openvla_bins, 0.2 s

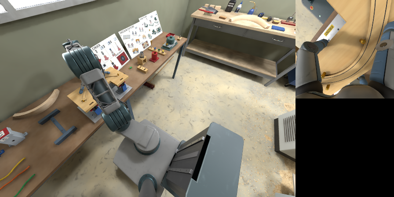R -392 -116 762, 6 61 79, -81 -43 39, 128, tips 0 -75 158, 127 0 135, 0 72 159, -126 0 136. Base. Head -55 55. Camera 1545, 0 -57 -82

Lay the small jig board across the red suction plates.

128 130 131 128 128 128 180 128 128 128 128 128 128 128 128 128 128 128 128 128 128 128 128 128
